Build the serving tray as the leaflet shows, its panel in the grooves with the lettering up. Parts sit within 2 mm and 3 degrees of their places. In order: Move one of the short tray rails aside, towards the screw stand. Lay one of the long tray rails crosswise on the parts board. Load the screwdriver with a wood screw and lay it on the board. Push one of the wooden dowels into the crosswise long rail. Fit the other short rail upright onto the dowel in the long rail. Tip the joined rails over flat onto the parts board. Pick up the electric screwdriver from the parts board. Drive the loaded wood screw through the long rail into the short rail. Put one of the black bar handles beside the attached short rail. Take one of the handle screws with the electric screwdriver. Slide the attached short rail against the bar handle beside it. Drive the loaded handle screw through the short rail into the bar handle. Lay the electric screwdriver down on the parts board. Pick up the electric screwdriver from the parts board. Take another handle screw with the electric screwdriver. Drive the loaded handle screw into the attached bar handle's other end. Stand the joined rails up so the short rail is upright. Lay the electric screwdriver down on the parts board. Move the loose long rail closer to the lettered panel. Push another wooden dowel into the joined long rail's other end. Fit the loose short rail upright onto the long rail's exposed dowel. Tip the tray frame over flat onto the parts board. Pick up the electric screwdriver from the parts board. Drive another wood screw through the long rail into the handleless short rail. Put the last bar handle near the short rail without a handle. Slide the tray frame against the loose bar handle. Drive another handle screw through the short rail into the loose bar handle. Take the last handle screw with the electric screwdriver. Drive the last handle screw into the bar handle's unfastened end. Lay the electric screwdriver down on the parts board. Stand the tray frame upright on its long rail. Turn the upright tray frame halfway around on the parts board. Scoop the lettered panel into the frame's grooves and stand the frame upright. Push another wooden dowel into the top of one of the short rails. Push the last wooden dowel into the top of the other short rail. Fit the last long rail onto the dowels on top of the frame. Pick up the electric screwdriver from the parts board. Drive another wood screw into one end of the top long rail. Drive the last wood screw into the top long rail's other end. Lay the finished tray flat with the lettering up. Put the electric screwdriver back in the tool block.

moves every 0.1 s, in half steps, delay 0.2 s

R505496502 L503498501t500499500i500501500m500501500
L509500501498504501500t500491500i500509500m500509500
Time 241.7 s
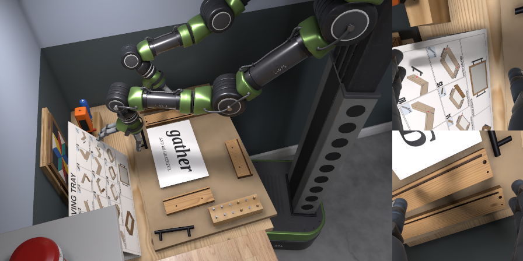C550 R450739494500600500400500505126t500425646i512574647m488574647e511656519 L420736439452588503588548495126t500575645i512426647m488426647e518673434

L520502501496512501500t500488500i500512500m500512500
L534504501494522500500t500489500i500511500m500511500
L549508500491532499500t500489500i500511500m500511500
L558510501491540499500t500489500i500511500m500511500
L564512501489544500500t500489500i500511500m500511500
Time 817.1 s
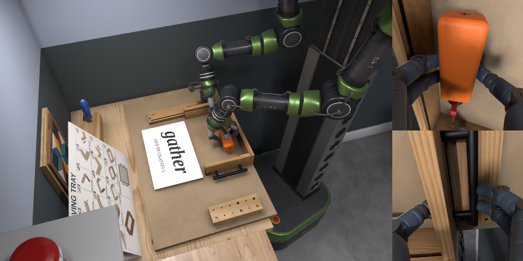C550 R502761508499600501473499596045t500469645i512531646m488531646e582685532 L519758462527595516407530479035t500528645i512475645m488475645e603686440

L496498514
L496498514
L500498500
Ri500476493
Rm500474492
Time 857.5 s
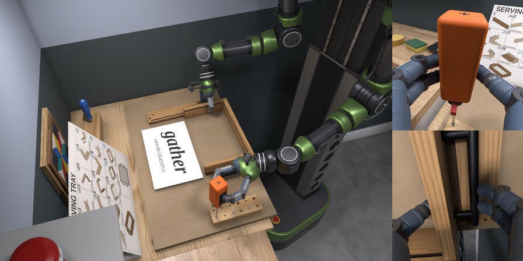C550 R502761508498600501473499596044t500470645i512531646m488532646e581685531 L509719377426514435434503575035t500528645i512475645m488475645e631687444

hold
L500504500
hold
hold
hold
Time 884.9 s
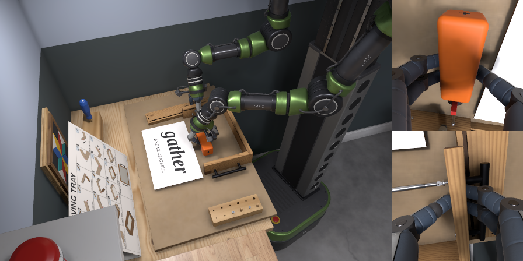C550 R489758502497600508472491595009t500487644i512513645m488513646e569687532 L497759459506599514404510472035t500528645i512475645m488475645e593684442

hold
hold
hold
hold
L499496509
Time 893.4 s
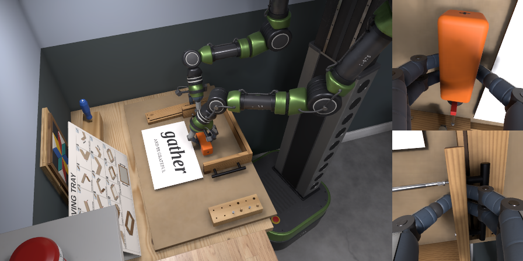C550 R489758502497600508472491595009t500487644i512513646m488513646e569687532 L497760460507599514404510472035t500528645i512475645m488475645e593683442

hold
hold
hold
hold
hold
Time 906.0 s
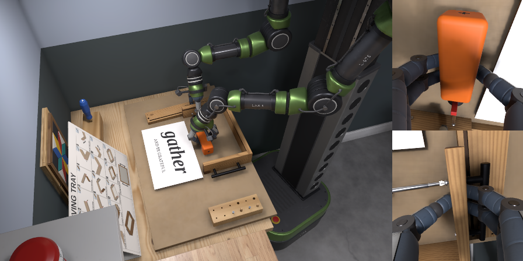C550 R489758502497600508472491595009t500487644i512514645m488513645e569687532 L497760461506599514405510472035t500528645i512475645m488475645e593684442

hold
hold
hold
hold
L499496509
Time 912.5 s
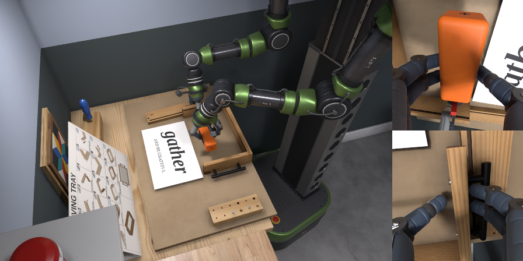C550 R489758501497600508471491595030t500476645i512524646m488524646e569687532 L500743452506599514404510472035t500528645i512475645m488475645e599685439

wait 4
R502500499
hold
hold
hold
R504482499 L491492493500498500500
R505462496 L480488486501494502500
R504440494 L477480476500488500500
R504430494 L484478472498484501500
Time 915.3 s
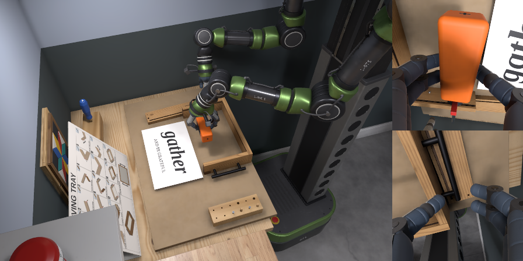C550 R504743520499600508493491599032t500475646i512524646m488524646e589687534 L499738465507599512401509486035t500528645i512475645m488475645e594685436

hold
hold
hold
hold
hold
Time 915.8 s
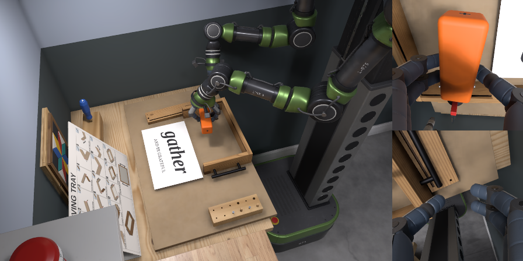C550 R507743525500600509499491600032t500475646i512524646m488524646e593687534 L499739470508599512401510491035t500528645i512475645m488475645e593685436

hold
hold
hold
hold
L500496487500492500500
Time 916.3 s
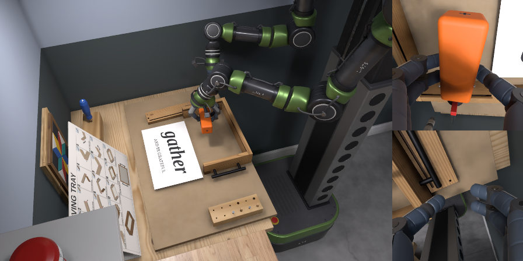C550 R507743525500600509499491600032t500475646i512524646m488524646e594687534 L499739470508599512401509491035t500528645i512475645m488475645e593685436

L500494470501482502500
L499492449501470502500
L497490433499462503500
L493490422499456503500
L491490414499454503500
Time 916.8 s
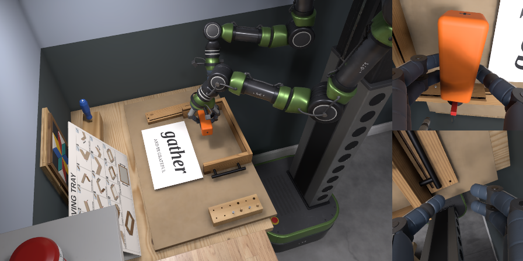C550 R507743525500600509499491600032t500475646i512524646m488524646e594687534 L498738465506599513402509480035t500528645i512475645m488475645e595685435

L486490407501452502500
L485490404501452502500
L480492397501452502500
L478492391501452502500
L476496385500450500500
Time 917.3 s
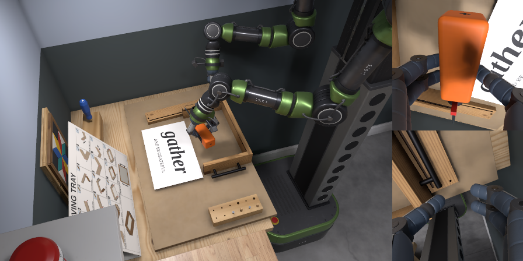C550 R507743525500600509499491600032t500475646i512524646m488524646e594687534 L495737447501599515414508450035t500528645i512475645m488475645e595685432

L473498382500450500500
L472504379502450499500
L470506375502452499500
L472512374500452500500
L476516373500452500500
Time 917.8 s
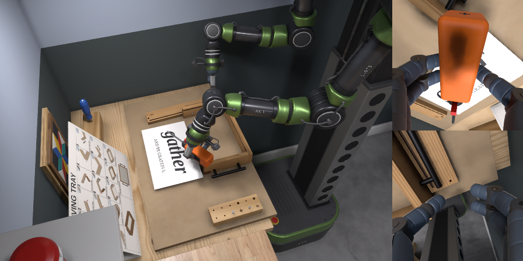C550 R507743525500600509499491600032t500475646i512524646m488524646e594687534 L489737423495599515437509423035t500528645i512475645m488475645e589684428

L482522377500452500500
L485524380500452500500
L491530386497450499500
L496534393496450499500
L502538397496450499500
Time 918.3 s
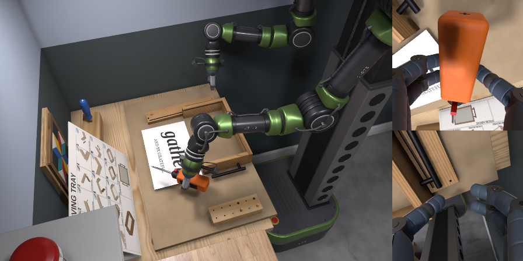C550 R507743525500600509499491600032t500475646i512524646m488524646e594687534 L484742398491599514467510406035t500528645i512475645m488475645e580681422

L506540404496452501500
L510542409496452501500
L513544417496454501500
L512544428494460502500
L512544445496468501500
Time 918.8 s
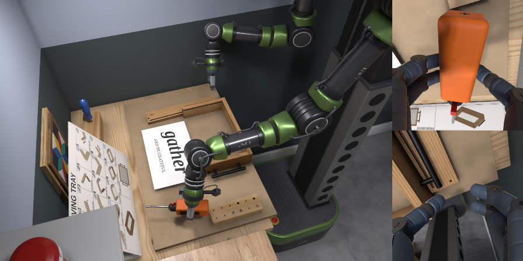C550 R507743525500600509499491600032t500475646i512524646m488524646e594687534 L485751377487599508501508400035t500528645i512475645m488475645e572676415

L508540468496480501500
L505536483
L503524497
hold
hold
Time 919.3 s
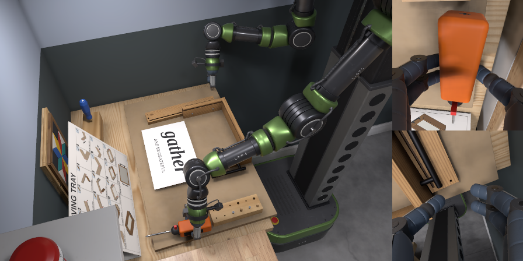C550 R507743525500600509499491600032t500475646i512524646m488524646e594687534 L486761367486599504519506402035t500528645i512475645m488475645e566672411

hold
hold
L503500501t500471488i500522492m500522492
Lt500490497i500508498m500508498
Lt500501500i500499500m500499500
Lt500502500i500498500m500498500
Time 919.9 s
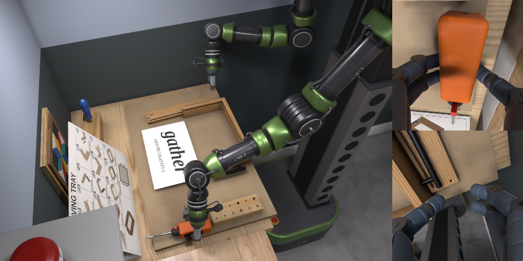C550 R507743525500600509499491600032t500475646i512524646m488524646e594687534 L486761367485599503519506402036t500528645i512475645m488475645e566672411

Lt500502500i500497500m500497500
Lt500503500i500496500m500496500
Lt500506500i500492501m500492501
Lt500506500
Lt500504500i500494501m500494501
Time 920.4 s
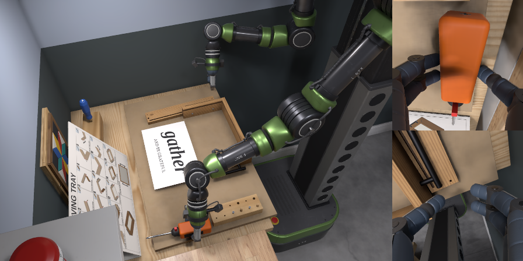C550 R507743525500600509499491600032t500475646i512524646m488524646e594687534 L486761367485599503519506402046t500533645i512470645m488470645e566672411

hold
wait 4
L503496501
hold
hold
hold
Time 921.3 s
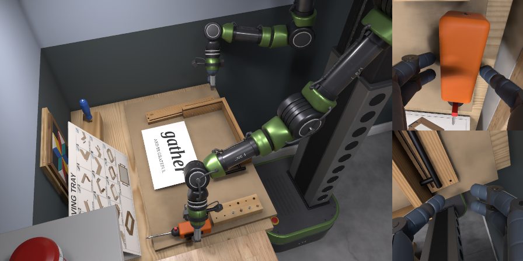C550 R507743525500600509499491600032t500475646i512524646m488524646e594687534 L486761368485599503519506402055t500537645i512465646m488465646e566672411

R494500483500494500500t500498500i500501501m500501501 L503476501
R485502463500488500500 L503450503501498502500t500496500i500504500m500504500
R471502438500478500500i500501500 L505428509501492504500t500489500i500510500m500510500
R462504424500472500500 L510422516505482507500t500490498i500507499m500507499
R460504417500470500500 L515438524507472513500t500498500i500502500m500502500
R460504417500470500500 L517458530510464516500t500498500i500502500m500501500
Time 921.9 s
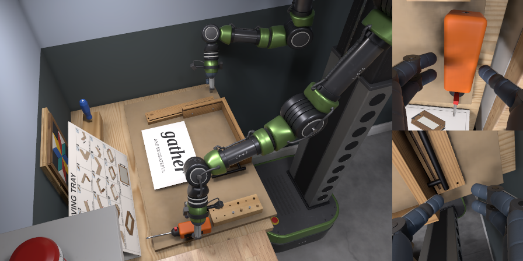C550 R503744517499600509489491599035t500474646i512525647m488525647e588687535 L486752369483599503523507403041t500529645i512471646m488471646e571675413

R466502429498476501500 L521478535510458517500t500484496i500513497m500513498
R474500446498482501500 L522484537510456517500t500498501i500503501m500502501
R487500469498490501500 L522486537512456517500t500492498i500507499m500507499
L522486537512456517500t500506502i500496501m500497501
L522486537514456516500i500498501
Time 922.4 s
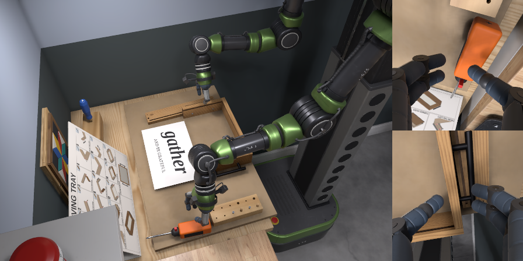C550 R497744504498600509474491596035t500473646i512525646m488525647e578687533 L489746375472596503545516412027t500521644i512478646m488477646e579680417

L522488537514456514500t500505502i500497501
L521488535514456514500
L521490535514456514500
L521490535515456514500
L521490535515456514500
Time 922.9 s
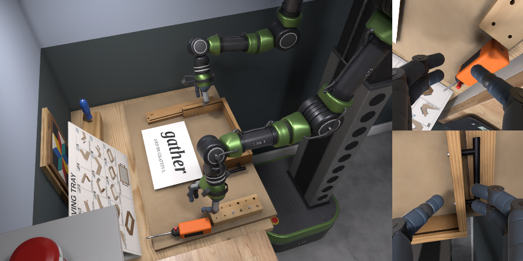C550 R496744503498600509473491596035t500473646i512525646m488525647e577687533 L493743382461592501567530432034t500526646i512475647m488476646e586683420

L521490535517456511500
L523492534517456511500
L523492534516456509500
L523494534516456509500
L520494533516456509500
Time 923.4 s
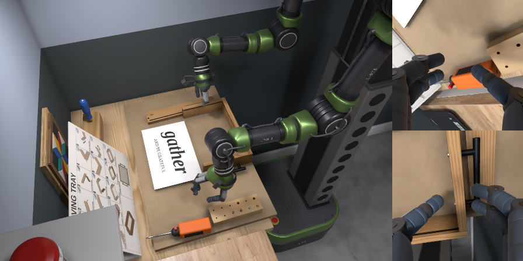C550 R496744503498600509473491596035t500473646i512525646m488525647e577687533 L497742389452588497581543461034t500526646i512475647m488475646e593685422

L520494533516456509500
L520494533517456507500
L522496532517456505500
L520498533517456505500
L520498533517456505500
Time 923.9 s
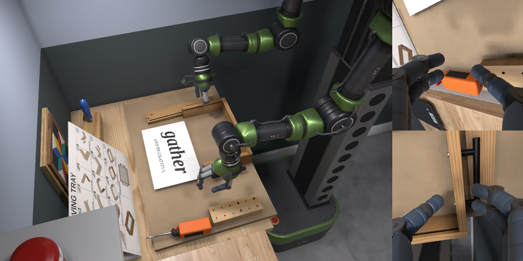C550 R496744503498600509473491596035t500473646i512525646m488525647e577687533 L501741396449586491586550493034t500526646i512475647m488475646e598686424

L520498533517454505500
L520500533518454502500
L520500531518454502500
L520500531517456500500
L520500531517456500500
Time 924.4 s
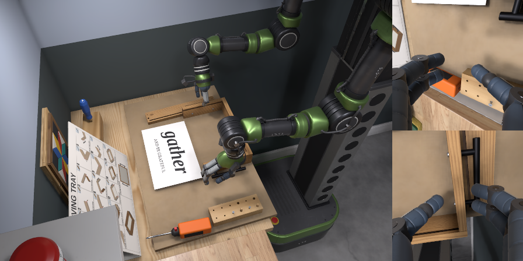C550 R496744503498600509473491596035t500473646i512525646m488525647e577687533 L505740402451586484582551527034t500526646i512475647m488475646e602687426

L518500532516456498500
L516500533516454498500
L516502533518454498500
L518504532518456498500
L517504530518456496500
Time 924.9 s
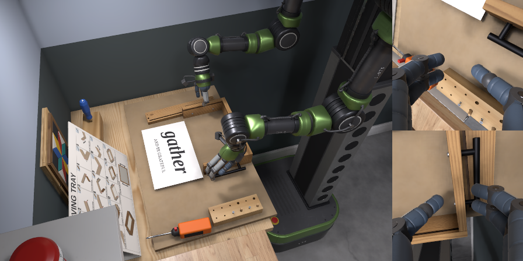C550 R496744503498600509473491596035t500473646i512525646m488525647e577687533 L508741409458588479566545560034t500526646i512475647m488475646e605687427

L515502531517456494500
L513502531517456494500
L513502531517456494500
L513504531517456494500
L511502532516454492500
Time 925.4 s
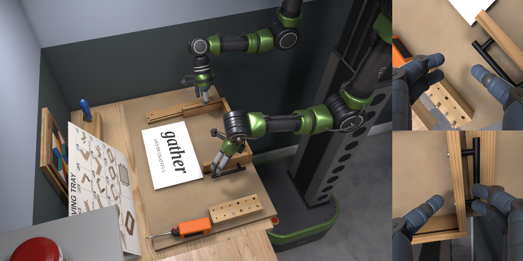C550 R496744503498600509473491596035t500473646i512525646m488525647e577687533 L511742416469592478545535583034t500526646i512475647m488475646e606687427

L511502532516454490500
L511502532517456490500
L511504532517456490500
L511504532516456490500
L511504532515456488500
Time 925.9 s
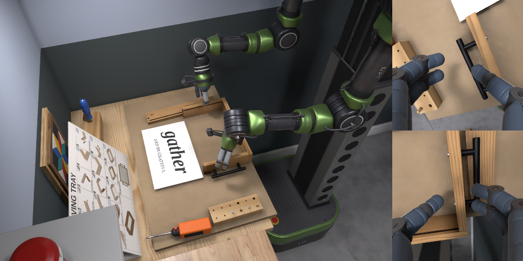C550 R496744503498600509473491596035t500473646i512525646m488525647e577687533 L513743421480596481520523595034t500526646i512475647m488475646e607687428

L511504532515456488500
L509504531514456486500
L508504529512458487500
L508502527510462488500
L508502523509468490500
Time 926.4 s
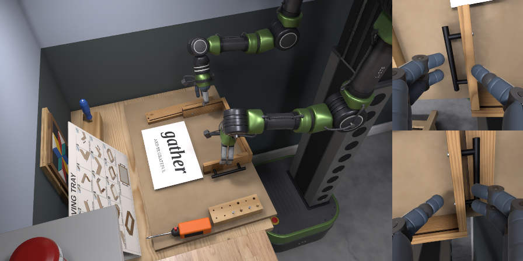C550 R496744503498600508473491596035t500473646i512525646m488525647e577687533 L516744428494599487490513599034t500526646i512475647m488475646e606687428

L506500517506476494500
hold
L504500505502494499500
hold
hold
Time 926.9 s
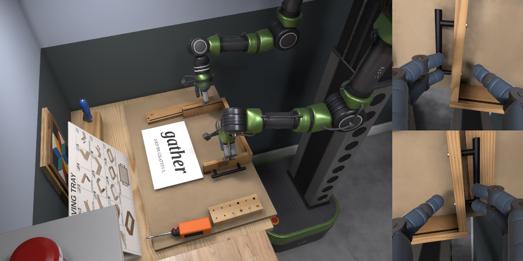C550 R496744503498600508473491596035t500473646i512525646m488525647e577687533 L517744432502600491473509596034t500526646i512475647m488475646e606687428

hold
R501516502500498500500t500504499i500499500m500497499 L504516499t500497499i500502499m500501500
R501534502t500513496i500491498m500490497 L503534497500498500500t500487496i500510497m500509498
R499550504t500504499i500498500m500497499 L505552496t500495499i500503500m500503500
R501554504t500512496i500490497m500490497 L504556494t500486495i500511497m500511497
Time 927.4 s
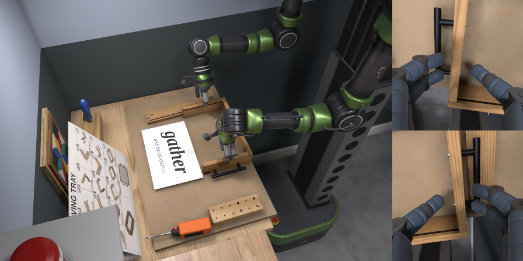C550 R496747503498600508472491596028t500478645i512524646m488522646e577687533 L517747432502600492472509596028t500523645i512478646m488477646e607687428

R500550506t500495502i500501501m500503501 L505552496t500505502i500497501m500498501
R502540506i500502501 L503542497i500497501
R501526504m500505502 L504526499t500509503i500494502
R503512501
Lt500501501
